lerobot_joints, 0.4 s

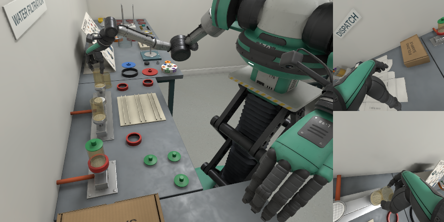R joints 16 39 16 93 12 -90 47, 466 -564 156, 2 7 -100, 46 -89 -5, 25, tips 14 18 125, 15 72 125, 7 45 63, -11 42 56, -22 42 51. L joints 102 82 -93 130 66 -69 52, 440 270 287, 1 0 -100, -100 0 -1, 96, tips 15 12 123, 21 -106 124, 4 -106 125, -13 -107 122, -28 -104 102. Torso joints 327. Camera 714 330 585, -48 -64 -60, -82 57 3
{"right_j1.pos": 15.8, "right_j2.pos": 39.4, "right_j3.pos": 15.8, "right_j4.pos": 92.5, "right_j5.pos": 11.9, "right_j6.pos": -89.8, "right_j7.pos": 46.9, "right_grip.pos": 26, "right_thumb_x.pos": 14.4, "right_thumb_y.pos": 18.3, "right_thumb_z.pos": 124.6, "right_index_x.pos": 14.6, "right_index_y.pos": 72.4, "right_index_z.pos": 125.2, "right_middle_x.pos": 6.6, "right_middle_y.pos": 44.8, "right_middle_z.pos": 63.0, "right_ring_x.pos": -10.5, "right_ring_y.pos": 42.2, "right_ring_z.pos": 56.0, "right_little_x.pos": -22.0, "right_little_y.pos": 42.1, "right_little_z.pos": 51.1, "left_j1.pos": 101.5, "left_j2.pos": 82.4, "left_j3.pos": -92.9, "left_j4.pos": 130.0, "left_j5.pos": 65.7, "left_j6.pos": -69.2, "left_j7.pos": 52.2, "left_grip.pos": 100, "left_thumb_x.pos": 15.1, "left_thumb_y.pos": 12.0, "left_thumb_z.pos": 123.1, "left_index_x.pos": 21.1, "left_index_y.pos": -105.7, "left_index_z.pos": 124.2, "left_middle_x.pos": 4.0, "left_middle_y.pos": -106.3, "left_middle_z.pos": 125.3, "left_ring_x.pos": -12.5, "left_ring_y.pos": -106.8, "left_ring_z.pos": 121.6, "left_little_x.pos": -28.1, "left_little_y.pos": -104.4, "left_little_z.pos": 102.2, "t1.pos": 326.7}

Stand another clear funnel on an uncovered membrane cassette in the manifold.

{"right_j1.pos": 15.6, "right_j2.pos": 39.4, "right_j3.pos": 12.5, "right_j4.pos": 93.9, "right_j5.pos": 7.8, "right_j6.pos": -90.2, "right_j7.pos": 48.6, "right_grip.pos": 10, "right_thumb_x.pos": 15.2, "right_thumb_y.pos": 27.7, "right_thumb_z.pos": 123.4, "right_index_x.pos": 15.6, "right_index_y.pos": 63.6, "right_index_z.pos": 123.6, "right_middle_x.pos": 6.6, "right_middle_y.pos": 44.8, "right_middle_z.pos": 63.0, "right_ring_x.pos": -10.7, "right_ring_y.pos": 42.5, "right_ring_z.pos": 55.6, "right_little_x.pos": -21.4, "right_little_y.pos": 41.2, "right_little_z.pos": 51.9, "left_j1.pos": 101.5, "left_j2.pos": 82.4, "left_j3.pos": -92.9, "left_j4.pos": 130.1, "left_j5.pos": 65.7, "left_j6.pos": -69.2, "left_j7.pos": 52.2, "left_grip.pos": 100, "left_thumb_x.pos": 15.1, "left_thumb_y.pos": 12.0, "left_thumb_z.pos": 123.1, "left_index_x.pos": 21.1, "left_index_y.pos": -105.7, "left_index_z.pos": 124.2, "left_middle_x.pos": 4.0, "left_middle_y.pos": -106.3, "left_middle_z.pos": 125.3, "left_ring_x.pos": -12.5, "left_ring_y.pos": -106.8, "left_ring_z.pos": 121.6, "left_little_x.pos": -28.1, "left_little_y.pos": -104.4, "left_little_z.pos": 102.2, "t1.pos": 326.7}
